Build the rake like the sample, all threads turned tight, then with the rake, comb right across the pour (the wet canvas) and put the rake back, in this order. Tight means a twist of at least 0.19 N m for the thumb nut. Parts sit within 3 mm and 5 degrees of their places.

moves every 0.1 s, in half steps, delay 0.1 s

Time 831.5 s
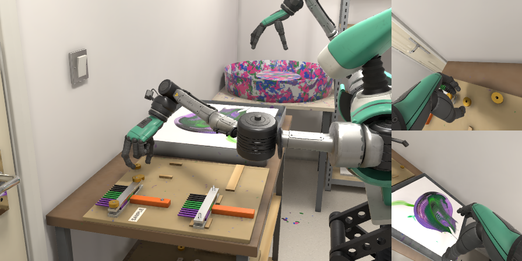C519 R569563669500600500404500527096t515488623i521606624m504606625r487607622l472604602e646578669 L459629554500600500583500556037t515479625i523428625m506427626r490460566l478461559e536592503

L503552503
L501556501m500501500
L500540500
L500522500
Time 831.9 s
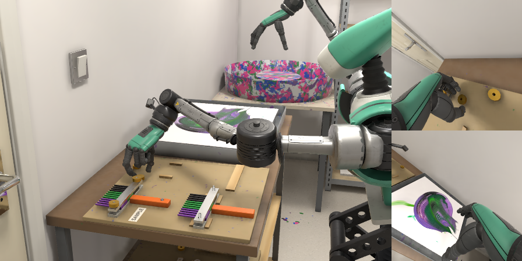C519 R569563669500600500404500527096t515488623i521606624m504606625r487607622l472604602e646578669 L459637554500600500583500556035t515478625i523428625m507428626r490460566l478461559e535596502

hold
hold
hold
Lt500497500i500503500m500503500
Lt500494500i500508500m500506500
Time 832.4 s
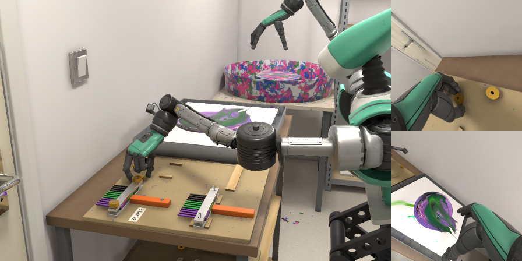C519 R569563669500600500404500527096t515488623i521606624m504606625r487607622l472604602e646578669 L459640554500600500583500556035t515478625i523429625m506428626r490460566l478461559e535598502

Li500505500
Lt500494500i500505500m500506500
Lt500495500i500504500m500505500
Lt500498500i500501500m500501500
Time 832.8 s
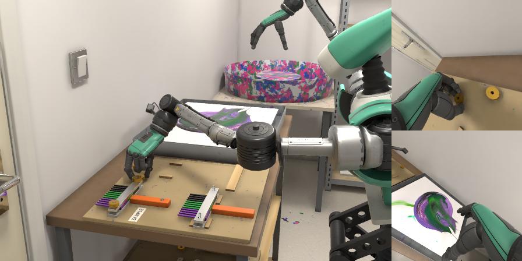C519 R569563669500600500404500527096t515488623i521606624m504606625r487607622l472604602e646578669 L459640554500600500583500556022t515472625i523435626m506435626r490460566l478461559e535598502

Lt501492498i500503499m500503498r500500499
Lt501486496i499506498m500506497r500500497l501500498
L500496500t502483494i499508497m500508496
L501476499r500500497l501499497e497484500
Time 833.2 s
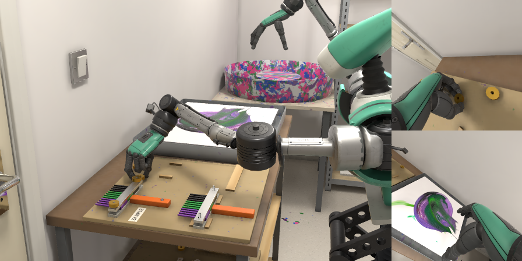C519 R569563669500600500404500527096t515488623i521606624m504606625r487607622l472604602e646578669 L459640554500600500583500556018t515470624i523437625m506436625r490460564l479461558e535598502

L501456499t501489497i499506499m500507498r500500497e499474496
L504448493l501500498e499474490
L512452486500496500500r500500497l500500498
L522466468500480500500l500500498
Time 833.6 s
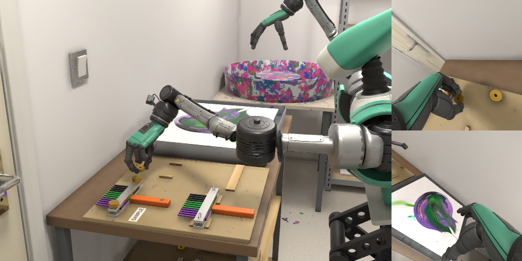C519 R569563669500600500404500527096t515488623i521606624m504606625r487607622l472604602e646579669 L460631553500600500582500557018t515470624i523437626m506436625r491460561l479461555e535594501

L532482453500460500500r500500497l500500498
L547492433500444500500
L558496419500436500500t501486496i499507498m499507497r499499498l500499498e498492449
L561498414500434500500t501484495i499507497m499508496e504446438
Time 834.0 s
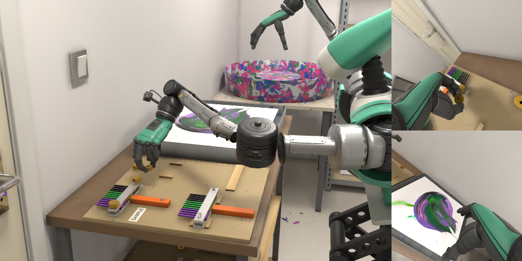C519 R569563669500600500404500527096t515488623i521606624m504606625r487607622l472604602e646579669 L468628542499600501562500579018t515470624i523437626m506437625r491460558l479460553e535593495

L561496411500434500500t501483495i499508497e510416441
L563496407499432499500m500508497r500499499l500499499e518414444
L564498405500432497500e524420447
L564498405500430497500i499507498r500498499l500499499e525432448
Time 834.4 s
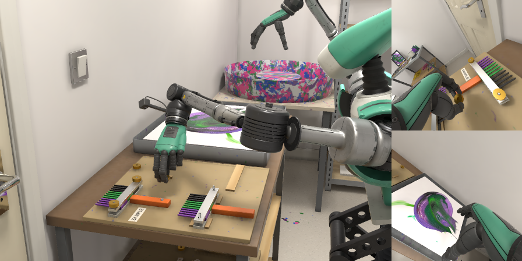C519 R569563669500600500404500527096t515488623i521606624m504606625r487607622l472604602e646578669 L480627524498600500519501598017t515470624i523438625m506437625r490459557l478459551e536580482

Re500502500 L566496407500430497500e529446447
L566498409500430497500e532456444
L564498411500432497500e532468441
L554496423500442497500e531478445
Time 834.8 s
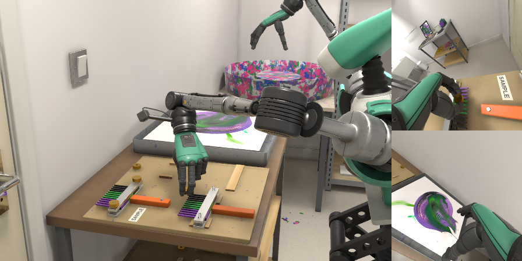C519 R569563669500600500404500527096t515488623i521606624m504606625r487607622l472604602e646579669 L494627505499600499470500595017t515470624i523438625m506437625r490457556l478458551e542568470

L545498437500452497500e529478458
L538498447501460499500e536446485
L531498457500468500500e537432506
L516494476500482500500e522454512
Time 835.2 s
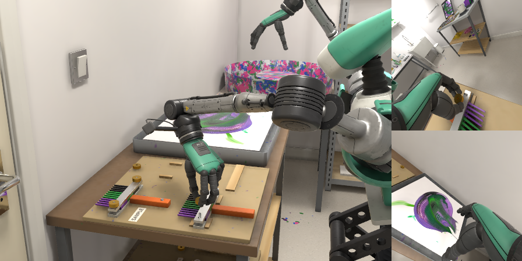C519 R569563669500600500404500527096t515488623i521606624m504606625r487607622l472604602e646578669 L502627492499600500441500581017t515470624i523438625m506437625r490457556l478458551e549561462

hold
Lt502486496i499506498m500507497
Lt501489497i499505499m500506498
L494502497
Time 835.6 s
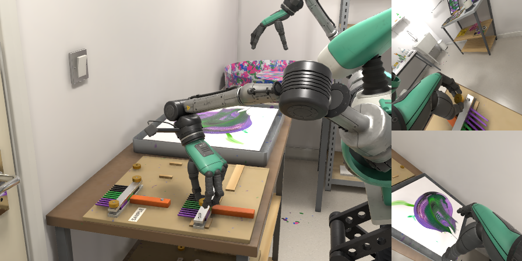C519 R569563669500600500404500527096t515488623i521606624m504606625r487607622l472604602e646578669 L504626490500600500437500578018t515470624i523438625m506437625r490457556l478458551e552555463

L489508491
L486512488
L489512491
L493510496500498500500
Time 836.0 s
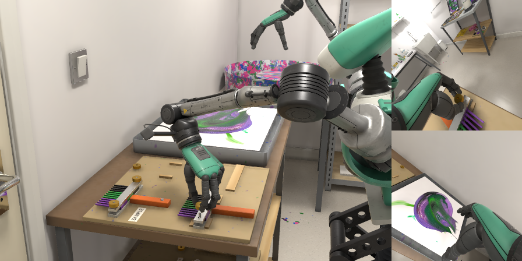C519 R569563669500600500404500527096t515488623i521606624m504606625r487607622l472604602e646578669 L501628488500600500437500578018t515470624i523437626m506436625r490457556l478458551e551556463

L499510499
L500508500
L500508500
L500508500
